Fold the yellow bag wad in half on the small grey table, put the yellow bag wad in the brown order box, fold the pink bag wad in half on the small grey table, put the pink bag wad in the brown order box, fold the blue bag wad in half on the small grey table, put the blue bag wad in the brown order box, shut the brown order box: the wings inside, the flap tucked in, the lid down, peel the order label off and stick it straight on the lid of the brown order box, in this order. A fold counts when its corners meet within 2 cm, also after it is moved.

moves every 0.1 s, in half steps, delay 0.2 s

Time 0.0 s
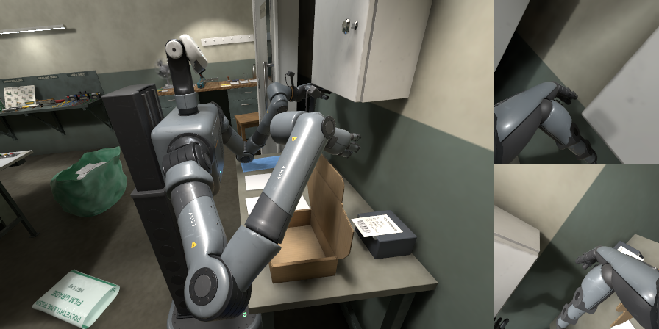C528 R563557401533520592582543461096t517487622i529606624m506607625r482607621e484588307 L585551495589523462459508409096t517513622i529394624m506393625r482393621e491621511

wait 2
Lr501511502
Lr504542495
Lr505564468
Lr504553450
Lr501526455
hold
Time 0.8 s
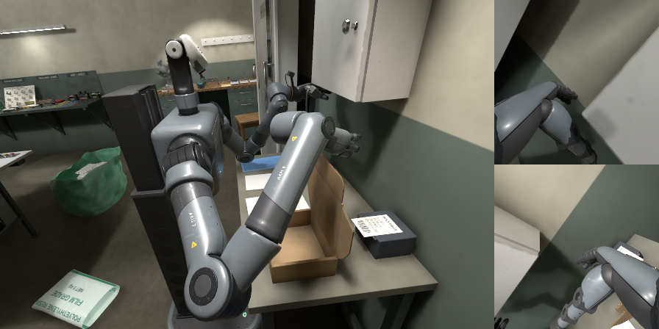C528 R563557401533520592582543461096t517487622i529606624m506607625r482607621e484588307 L585551495589523462459508409096t517513622i529394624m506393625r486435615e491621511

Lr500501493
Lr500499495
R497488499t500506502i499494501m500494500r501494500 L498508496505502502500t500494502i499506501m500506500r500499496
R496472497t500511502i499489501m500488500r501488500 L496520493514508506500t500489502i499511501m500512500
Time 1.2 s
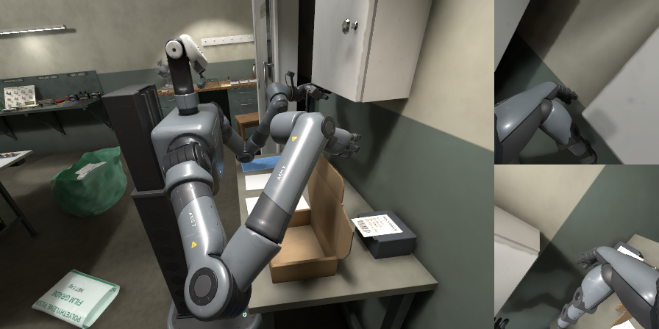C528 R563557401533520592582543461096t517487622i529606624m506607625r482607621e484588307 L585551495590523462459508409096t517513622i529394624m506393625r487460571e491621511

R490460494t500511501i499489501m500488500r501488500 L493528488521512509500t500488502i499511501m500512500
R480456492t500512500i499488500m500488500r501489500 L492534484524514512500t500488500i499512500m500512500
R472458490t500510500i499488500m500488500r501488500 L490536481527514513500t500498500i500501500m500501500
R464464488t500511500i499489500m500488500r501488500 L488534477528514514500t500489501i500506501m500505500r500500498
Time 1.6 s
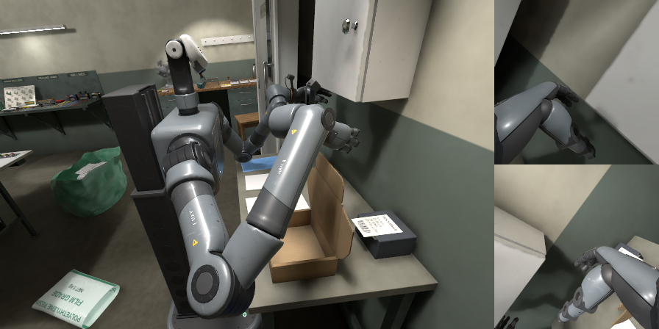C528 R562552400533520592582543461083t517497624i528596625m506597625r483596621e485585307 L584555493586530460454515412083t517503624i528404625m506403625r487459567e488621514

R464470488t500513500i499489500m500488500r501488500 L488530473528516514500t500499500i500503500m500504500r500501500
R469474489t500511500i499488500m500488500r501488500 L487528471527516513500i500503500e487484532
R481484494t500510500i499488500m500488500r501488500 L487526471527516513500t500501499i500501499r500500501
R491494500t500509500i500495500m500493500r500495500 L487526468528516514500t500501500i500499500
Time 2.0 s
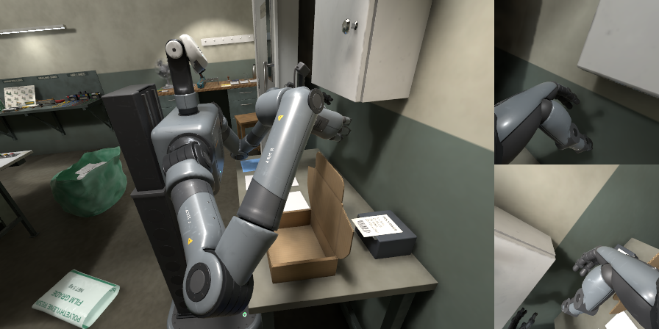C528 R555544398533520592582543461057t517510624i527582625m506583625r484582621e484582306 L581563488578548459443527422068t517494625i527411625m506410625r487460566e483620520

Rt500508500i500495500m500495500r500495500 L487522466527514513500t500491500i500505500m500506499r500499498
R502500499t500502499i500496499r500497500 L485518463529514512500t500499500i500501500m500501500r500499500
Rt501510498i499490498m500495499 L484518461527516513500t500496500i500503500m500502500r500500499
Rt499500500i500499500m500499500 L484518461528516514500t500503500i500498500m500497501r500500501
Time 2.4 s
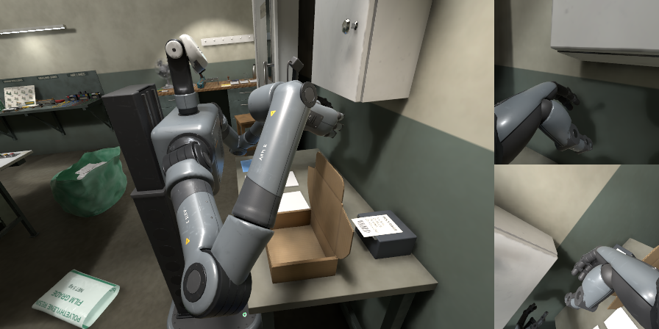C528 R552542397533520592582543461035t517521624i526572625m506572625r485573621e484582305 L578570481568563463432536436066t517495624i527412625m506413624r487460567e483616525

Rt500508499i500497500m500498499 L484516461528516514500i500498500m500498500e526486502
Rt499498501i500504501m500501500 L484516461527516513500m500498500e528502480
L484518461527516513500e531506472
L484518461527514513500e533496480
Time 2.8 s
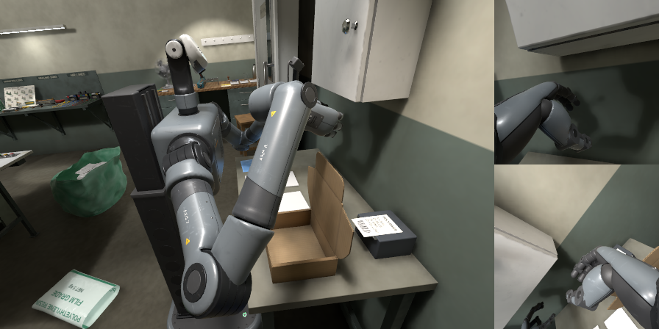C528 R552542397533520592582543461026t517526623i525567624m506569624r485570621e484582305 L574574473557577471422541454064t517493624i527413625m506413625r487459566e487612528

L484518461528514514500
L484518461528516514500
L483520459527516513500t500500499
L483520459527516513500
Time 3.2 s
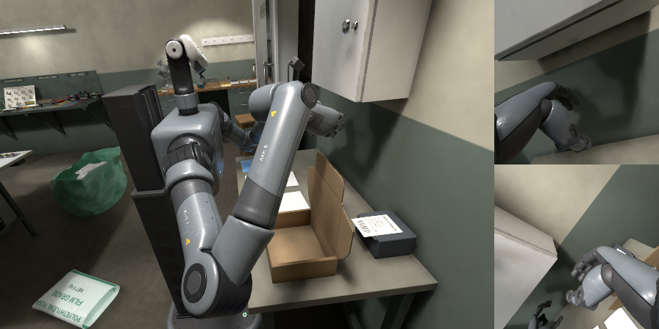C528 R552542397533520592582543461028t516525624i526569625m506569624r485570621e484582305 L570579465547587483413541472066t517494624i527412625m506412625r487459567e494611524

L485518463524514512500
L487514468519510510500
L491508480513506507500
hold
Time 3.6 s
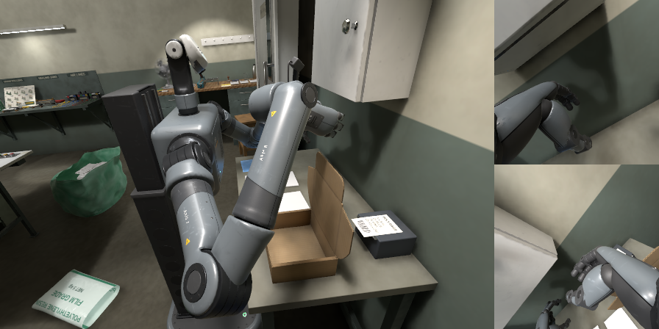C528 R552542397533520592582543461028t516525624i526569625m506569624r485570621e484582305 L566583457537593497407537490066t517494623i527412625m506412625r487459567e502606522

hold
hold
L500500500 B499500504
B495500513
